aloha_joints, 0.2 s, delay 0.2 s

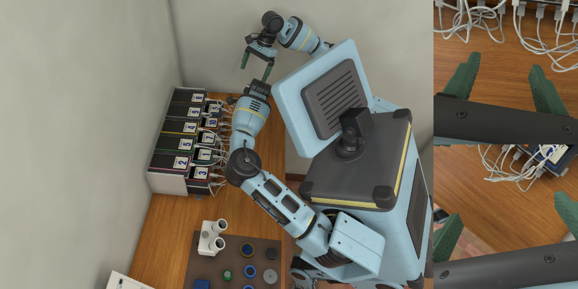R joints 132 51 -66 80 107 -102 -33, 569 -302 304, 15 40 -90, 94 -34 0, 110. L joints 139 -6 -89 74 90 -95 92, 525 -97 199, 28 6 -96, 23 -97 0, 59. Torso joints 339. Base. Camera 181 655 1125, 33 -53 -78, -88 -47 -5
[2.421, -0.105, -1.547, 1.289, 1.565, -1.658, 1.612, 0.53, 2.309, 0.889, -1.154, 1.397, 1.873, -1.778, -0.575, 1.00, 0.339, 0.000, 0.000, 0.000]

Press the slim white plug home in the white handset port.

[2.303, -0.167, -1.664, 1.091, 1.446, -1.546, 1.590, 0.20, 2.307, 0.889, -1.154, 1.398, 1.873, -1.777, -0.575, 1.00, 0.340, 0.000, 0.000, 0.000]
